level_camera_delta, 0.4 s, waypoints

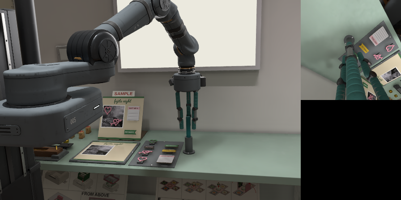R 129 354 1171, 0 100 0, -23 0 -97, 38. Base. Camera 463, -1 21 98, 100 5 0

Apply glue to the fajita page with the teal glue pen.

R500508500500500499500 B500500500
